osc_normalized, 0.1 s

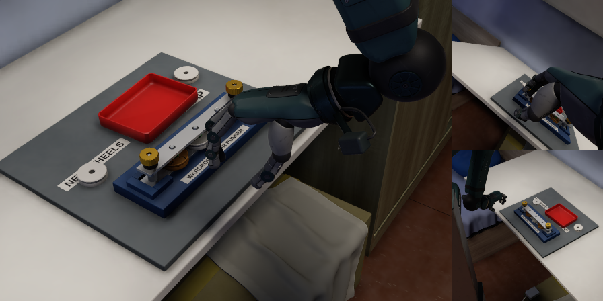R 346 -236 143, 34 -12 -93, 55 -78 30, 41, tips 15 18 124, 24 74 126, 6 74 125. Base. Camera 600 249 639, -34 -68 -65, -88 47 -3

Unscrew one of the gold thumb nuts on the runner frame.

[0.028, -0.069, 0.004, 0.052, 0.002, -0.053, 0.19, 0.000, -0.011, 0.003, 0.000, 0.000, 0.000, 0.000, 0.008, 0.003, 0.000, 0.000, 0.000]
